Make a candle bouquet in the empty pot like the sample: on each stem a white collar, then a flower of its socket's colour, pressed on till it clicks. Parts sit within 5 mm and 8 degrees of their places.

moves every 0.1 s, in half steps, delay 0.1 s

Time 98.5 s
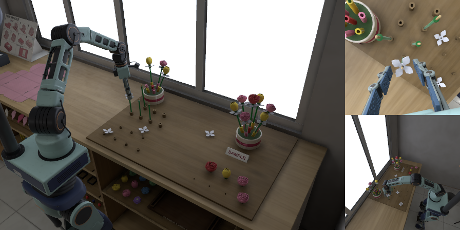C537 R433748633509600502526499404057e389633566

R516464474
R532470454501500496500
R551480434502500494500
R558490421501498492500
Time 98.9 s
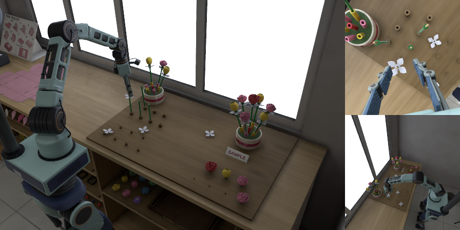C537 R438741626511599503526500404057e390625559

R562496415501498492507
R563498413501498492500
R562498415501498492500
R563500413501498492500
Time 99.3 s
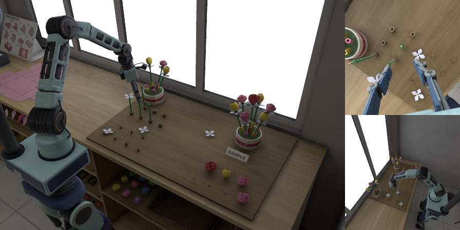C537 R452740607517598505528500404064e394618550

R562502415503500493500
R563504413503500493500
R563504413501498492500
R563504413501498492500
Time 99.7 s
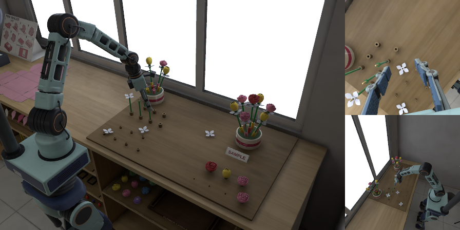C537 R466740588523597508529501404064e400613541

R562506415501500492500
R563506413501500492500
R562508415501498492500
R563508413503498493500
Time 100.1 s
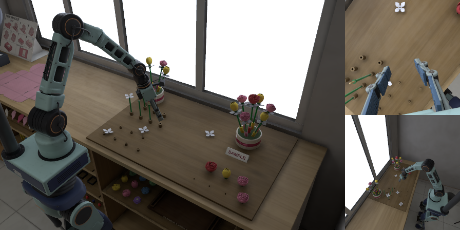C537 R480742569528595509530500405064e408611533

R563508413503500493500
R565508413502500490500
R565510413502498490500
R563510413503498493500
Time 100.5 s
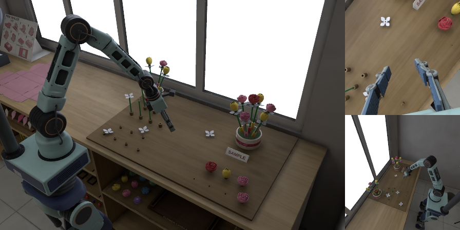C537 R494744551534593512532501405064e418611522

R563510413503500493500
R565512413504500491500
R562512415503498493500
R563512413503498493500
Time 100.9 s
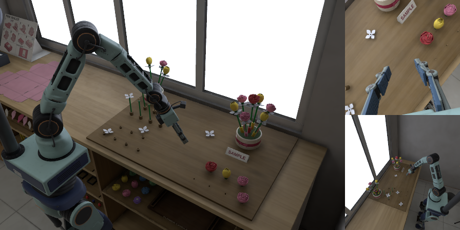C537 R508746532539591515533501405064e429614505

R563512413502500490500
R564512415502500490500
R564514417503498493500
R564516415503498493500
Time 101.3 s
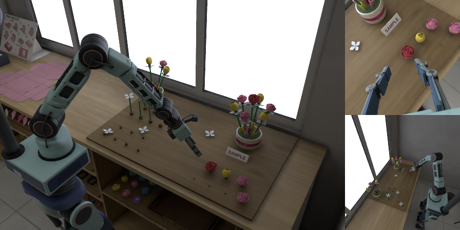C537 R523749514545588517534501406064e438621487

R564516417504500491500
R564516417504500491500
R564518415504500491500
R566520416504498491500
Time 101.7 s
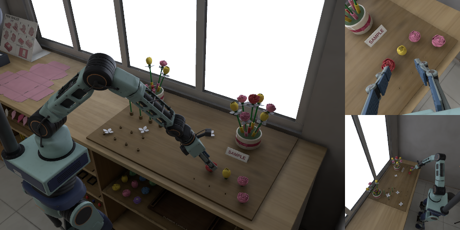C537 R537752496549585519535501406064e443631469

R565520420502498490500
R564520422501500492500
R562526427503500493500
R555532440503498493500
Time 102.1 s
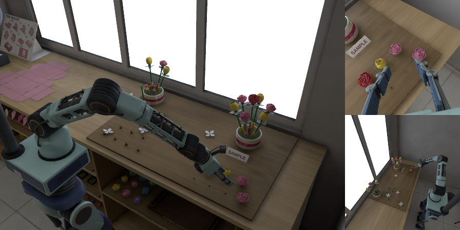C537 R552757478554581521536501407064e447646456

R544530457500500494500
R529524481500500496500
R514516497
R504508500
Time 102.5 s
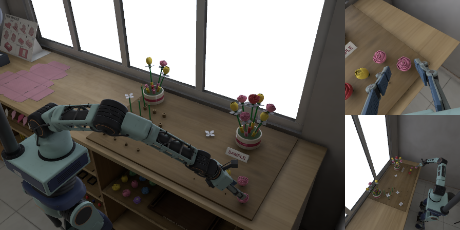C537 R560763470556579523537501407064e450656451

hold
hold
hold
R504510501
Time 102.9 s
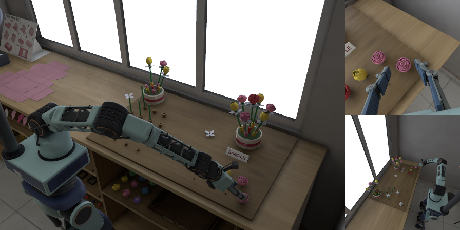C537 R561764470557579523536501407064e450656452

R509520504
R515536506
R519544507500502500500
R518546509
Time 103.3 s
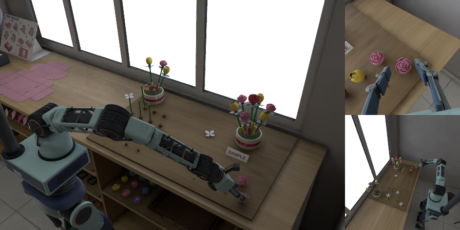C537 R563769471557579523536501407064e454662453

R517538506
R511528504
R507518503
hold
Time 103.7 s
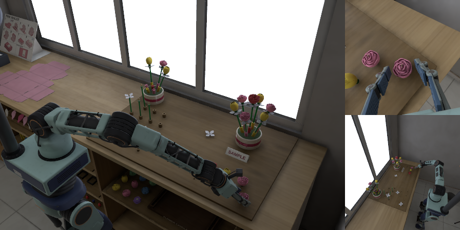C537 R566777473557579522536501407064e456669454

hold
R500500500501500498479
hold
R498500499500500500500
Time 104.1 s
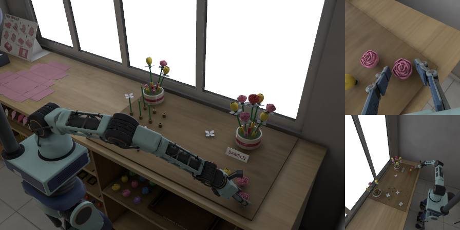C537 R566778473557579523536501407061e456670454

hold
R500500500
hold
R500500500500500500497
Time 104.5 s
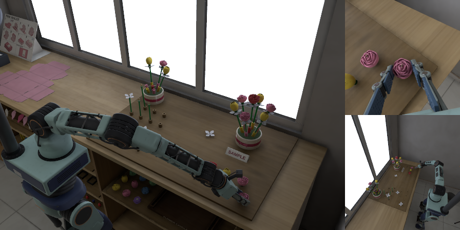C537 R566778472557579522536501407045e456669454

hold
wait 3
R500490500500500500494
R499480502
R495468509
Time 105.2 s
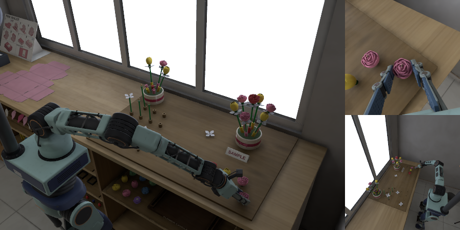C537 R566775473557579522536501407044e456667454

R487458518500498500500
R469454537500494500500
R453458555500492500500
R443464570500492500500
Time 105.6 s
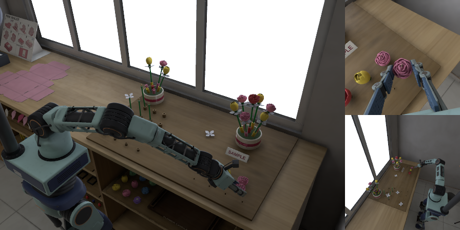C537 R560766480557578524539500408044e452656455

R438468579501492503500
R435470582501490503500
R435472580500490500500
R435474582500490500500
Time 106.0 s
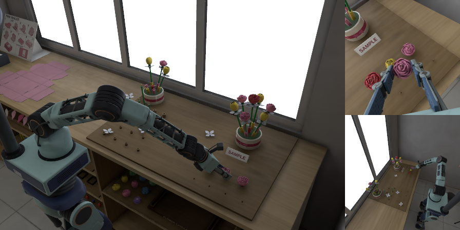C537 R545759498555579528545500411044e447642460

R435476582502490501500
R435476582501490503500
R432476583499490502500
R434476584500490500500
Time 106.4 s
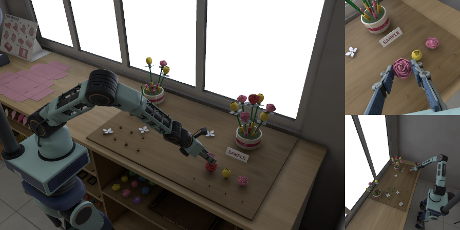C537 R530754516553579531551500414044e443632467

R435478582500490500500
R432480583500490500500
R432480583500490500500e482468540
R431480585501490503500e481470540
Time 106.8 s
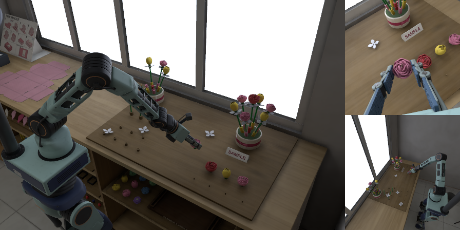C537 R515749534551578535557499418044e438623476

R435480582501490503500
R434482584500490500500
R432482583500492500500
R432482583500492500500
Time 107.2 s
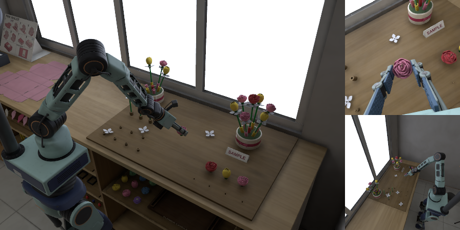C537 R500745552548579538562500422044e433617488

R432482583500490500500
R432484583500490500500
R431484585500490500500e473482554
R432484583500490500500e472486551
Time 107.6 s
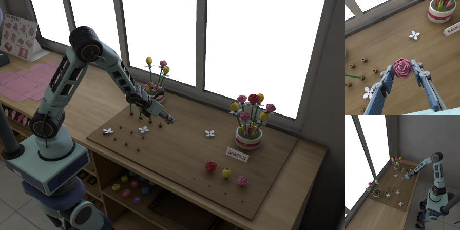C537 R484741570546579541568499426044e427612501

R432484583502490501500
R431486587501490503500
R431486585499490502500
R431488585500490500500
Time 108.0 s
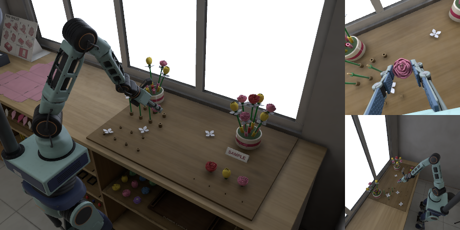C537 R469738588542579544573500431044e419609514

R431488585501490498500e467498552
R432490583500492500500e468500550
R431490585500492500500e466502551
R429492586500490500500e466504549
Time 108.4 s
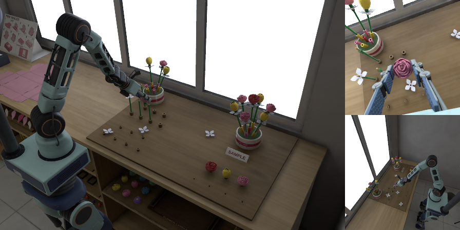C537 R454736607540579547577499436044e411609525

R431494585500490500500e471508547
R434496584500490500500e477512545
R435498582502490501500
R442506568502492501500
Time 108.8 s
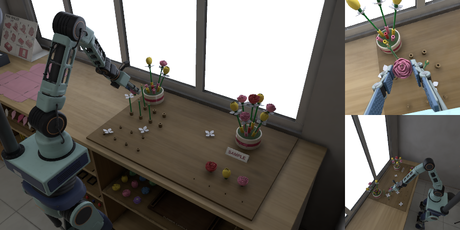C537 R439735625536579549582499442044e406612536

R457514552
R475518531500496500500
R491518514
hold
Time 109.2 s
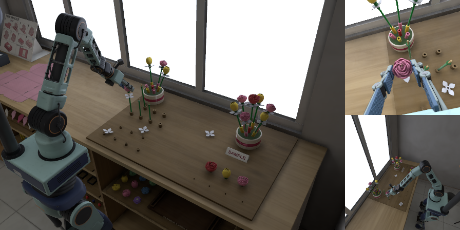C537 R432739633535579550583499445044e406616542

R501502498502500501500
hold
R500500500
R500502500500500500492
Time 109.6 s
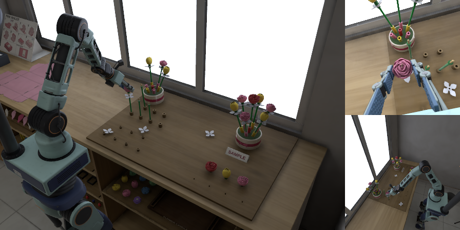C537 R432739633535579551583499445045e406616542

R500504500
R500508500
R500510500
R500510500
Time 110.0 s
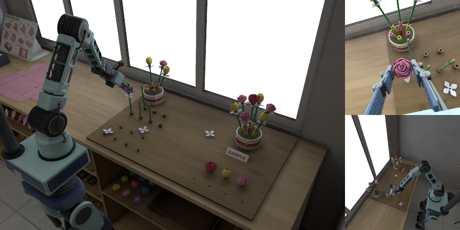C537 R432741633534579551583499445044e407617543

R500510500
R500512500
R500512500
R500512500
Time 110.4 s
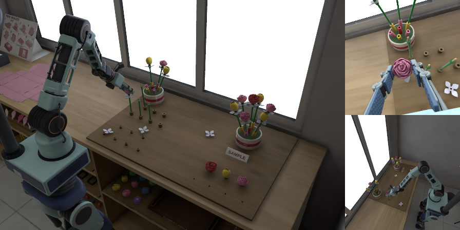C537 R432743633534579551583499445044e408618544

R500510500
R500510500
R500512500
R499516497497500501500
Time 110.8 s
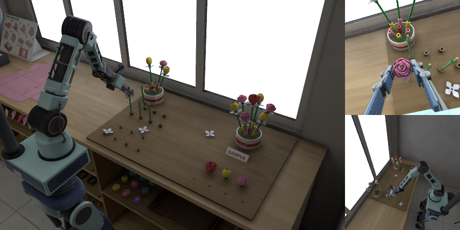C537 R433745633535578552583499445044e410619545

R499520497
R498524499
R499530497
R499532497
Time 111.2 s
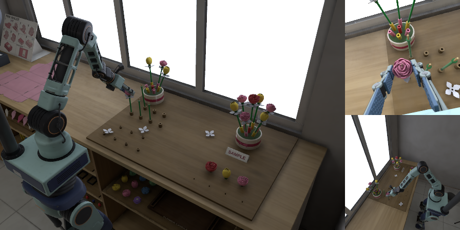C537 R433745633536577552583499445044e410620546

R501502503500500500500
R499502502497500501500
hold
hold
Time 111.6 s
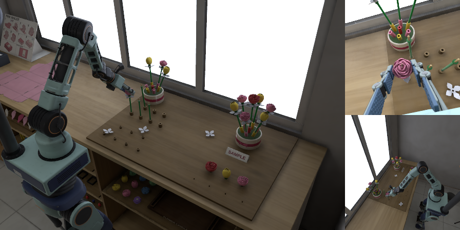C537 R433745634536578552583499445044e409620546

hold
hold
R500494500
R500484500
R500468500
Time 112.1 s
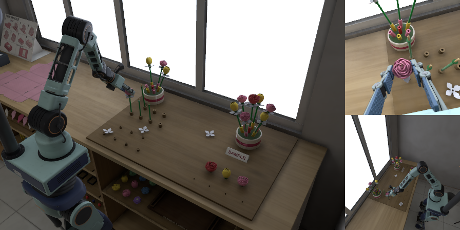C537 R433744634535578552583499445044e408619545

R501454503
R503446510501498498500
R505444521500498496500
R508444541497496490500
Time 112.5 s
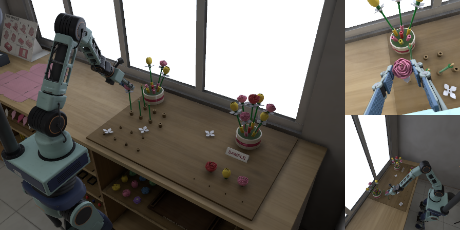C537 R433734635536578552584498445044e402613541

R511448562494492487500
R513450580493490485500
R513454589494490483500
R511458594494488481500
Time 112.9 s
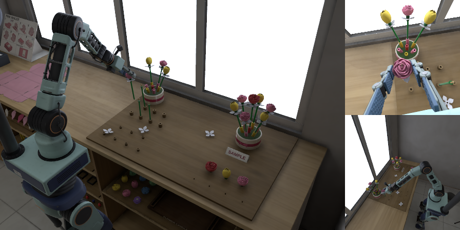C537 R436722650541576551586487450044e403617546

R509464595497488480500
R507472595497488480500
R506484590496488481500
R510504570497490486500
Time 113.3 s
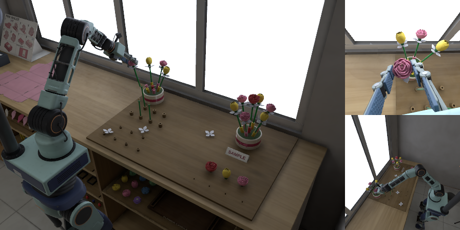C537 R437716671547572551587473459044e405628558

R512520547498492489500
R510524525
R505520508501498496500
R503510499
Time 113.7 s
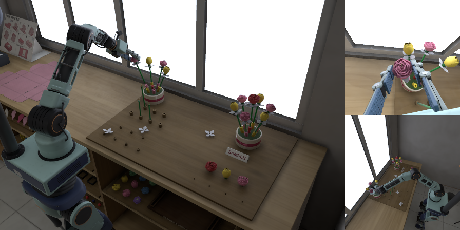C537 R439720680549570552587467463044e405635563

hold
R500500500
hold
hold
R501502498
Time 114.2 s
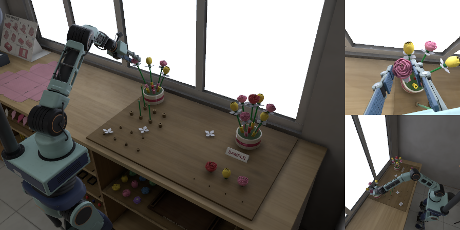C537 R440720680549570552587466463044e405635563

R501506498
R503508499
R503510499
R503510497
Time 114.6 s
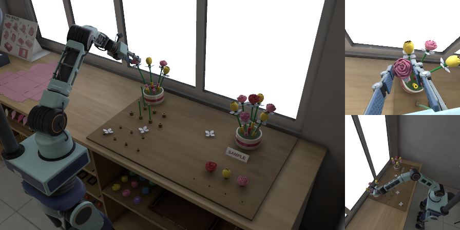C537 R440722679549570552587466463044e405635564

R503510497
R503510499
R503512499
R503512499
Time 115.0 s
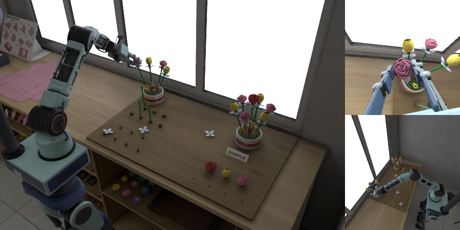C537 R441724679549570552587466463044e406636564

R503510499
R503510499
R503510499
R503510499
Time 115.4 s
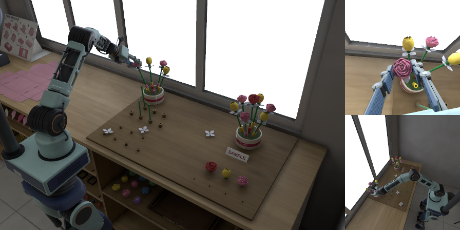C537 R441727679549570552587466463044e406637565

R503508499
R505508498
R505510498
R504510500
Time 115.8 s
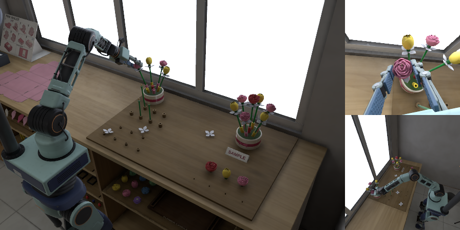C537 R442729678549570552587466463044e406637565

R503510499
hold
R500504500
hold
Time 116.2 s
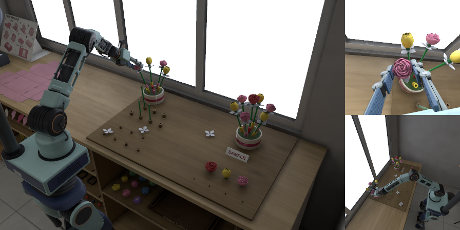C537 R443730678549570552587466463044e406638565

R500500500
hold
R500500500500500500518
hold
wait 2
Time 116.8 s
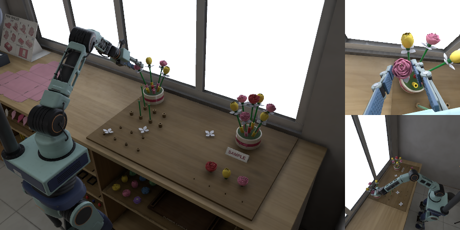C537 R443730678549570552587466463057e406638565

hold
hold
R499496497
R494490493
R487480489
